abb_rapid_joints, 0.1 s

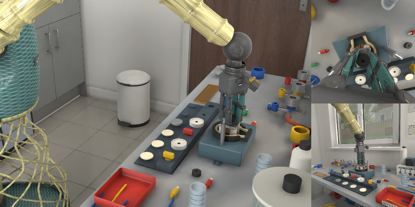R joints 130 1 -8 76 7 -54 48, 902 -301 122, 1 -1 -100, -85 -53 0, 32. Torso joints 554. Camera 680 -1482 747, -1 90 -45, 100 2 1
MoveAbsJ [129.6,0.5,-8.3,75.8,7.1,-53.7,47.9], vmax, fine, tool0;
g_MoveTo 32.2;
Set_torso [553.6];

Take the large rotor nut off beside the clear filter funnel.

MoveAbsJ [130.0,4.6,-2.6,75.7,-1.5,-54.0,25.9], vmax, fine, tool0;
g_MoveTo 25.0;
